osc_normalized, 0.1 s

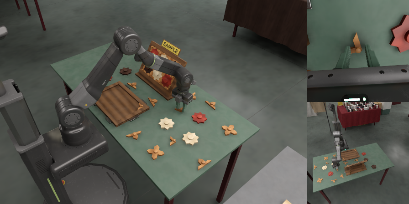R 619 -190 23, 0 0 -100, 17 -99 0, 32. Base. Camera -176 -945 1061, 46 58 -67, 79 -62 0

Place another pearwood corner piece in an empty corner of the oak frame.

[0.000, 0.000, 0.000, 0.000, 0.000, 0.000, 1.00, 0.000, 0.000, 0.000]
